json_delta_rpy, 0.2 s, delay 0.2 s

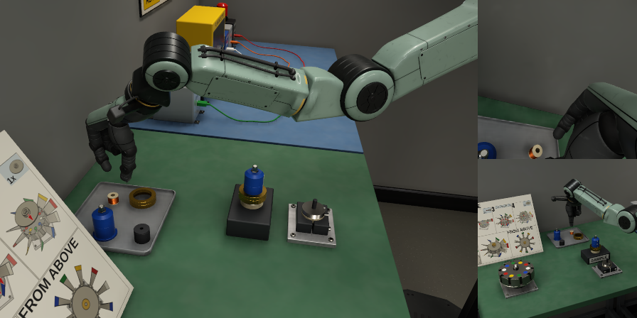R 791 365 90, 0 0 -100, 96 -28 0, 18, tips 19 30 149, 20 82 150, 8 52 90, -13 48 79. Camera 385 929 517, 24 -83 -51, -95 -31 6

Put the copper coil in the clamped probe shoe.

{"arm": {"position": {"x": 5.4, "y": 0.5, "z": -26.2}}}
